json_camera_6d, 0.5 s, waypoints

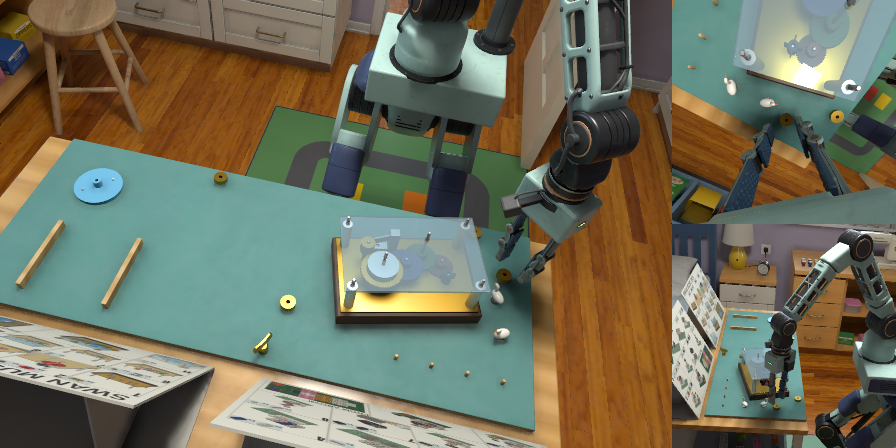R 299 60 872, -9 61 79, -55 -69 47, 38. Base. Camera 772, 9 -61 -79
{"arm": {"position": [0.299, 0.060, 0.872], "rotation": [-0.828, 0.395, -0.399, -0.554, -0.689, 0.468], "gripper": 0.038}, "base": [0.000, 0.000, 0.000]}

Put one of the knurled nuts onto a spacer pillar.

{"arm": {"position": [0.292, 0.081, 0.905], "rotation": [-0.827, 0.394, -0.400, -0.555, -0.681, 0.477], "gripper": 0.038}, "base": [0.000, 0.000, 0.000]}
